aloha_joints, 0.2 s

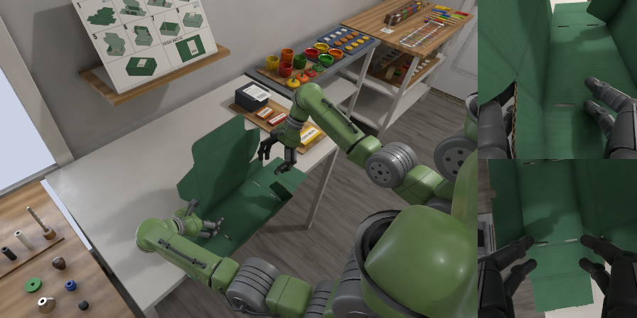R joints 8 -15 96 22 72 -127 49, 525 -145 928, 6 44 -90, 99 -10 2, 60, tips 19 -38 147, 18 38 147, -18 39 147, -18 -38 147. L joints 14 9 46 31 93 -116 24, 569 110 834, 8 -82 -57, -100 -4 -8, 69, tips 19 43 147, 18 -42 147, -18 -43 146, -18 46 146. Torso joints 687. Base. Camera 114 461 1703, 47 -50 -72, -71 -71 3
[0.246, 0.149, 0.799, 0.540, 1.626, -2.019, 0.417, 0.55, 0.019, 0.043, 0.147, 0.018, -0.042, 0.147, -0.018, -0.043, 0.146, -0.018, 0.046, 0.146, 0.134, -0.256, 1.671, 0.382, 1.260, -2.218, 0.852, 0.47, 0.019, -0.038, 0.147, 0.018, 0.038, 0.147, -0.018, 0.039, 0.147, -0.018, -0.038, 0.147, 0.687, 0.000, 0.000, 0.000]

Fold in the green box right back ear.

[0.244, 0.143, 0.777, 0.552, 1.607, -1.996, 0.369, 0.43, 0.019, 0.043, 0.147, 0.018, -0.036, 0.147, -0.018, -0.043, 0.146, -0.018, 0.035, 0.147, 0.324, -0.179, 1.555, 0.327, 1.431, -2.156, 0.724, 0.48, 0.019, -0.038, 0.147, 0.018, 0.038, 0.147, -0.018, 0.039, 0.147, -0.018, -0.038, 0.147, 0.686, 0.000, 0.000, 0.000]
